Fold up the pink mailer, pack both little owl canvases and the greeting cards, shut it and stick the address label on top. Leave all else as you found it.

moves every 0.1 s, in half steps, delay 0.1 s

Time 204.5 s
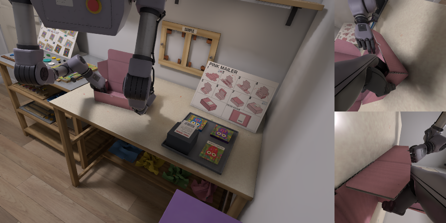C534 R469660510514553584402497518050t515513624i523578625m505579625r489540565l473538559e483584404 L413661513495591541403486521003t513464624i521446622m505446620r488457556l472460551e378594426

Rt500493500
R500502496t500497500
Rt500501500i500501500
R500502496t500501500
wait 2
R501486478
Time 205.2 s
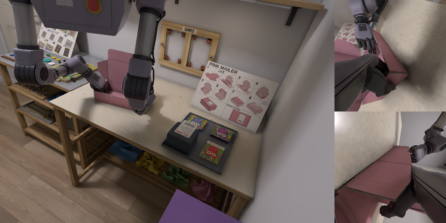C534 R469660509514553584402497518062t515508624i524586625m505585625r489540565l473538559e483584404 L413661513495591541403486521003t513464624i521446622m505446620r488457556l472460551e378594426

R501472460498500504500
R502464452490504513500
R501462460485510522500
R502468470480514528500
R502478482480514530500
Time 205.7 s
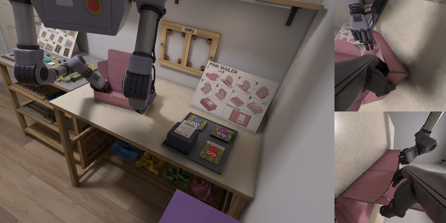C534 R469652500512561579404488524062t515508624i524586625m505585625r489540565l473538559e484578394 L413661513495591541403486521003t513464624i521446621m505446620r488457556l472460551e378594426

R503480488480514530500
R502482486480514530500
R502482486480514530500
R503482488482514530500
R503482488480514532500
